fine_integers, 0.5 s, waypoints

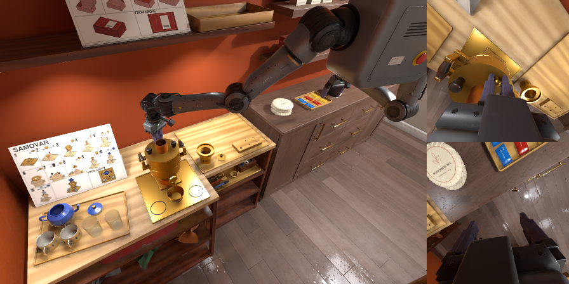R 368 -269 1068, 16 -1 -99, -7 -100 0, 94. L 266 780 1018, 0 -1 -100, 67 -74 1, 17. Base. Camera -566 763 1732, 71 -22 -67, -28 -96 3
36771,-26930,106808,31273,-1042,2496,9400,26563,77996,101816,29225,11309,-39,1733,0,0,0

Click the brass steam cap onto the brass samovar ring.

36738,-26983,106832,31270,-1043,2490,9400,26479,77880,102130,29236,11304,-14,835,1,0,0
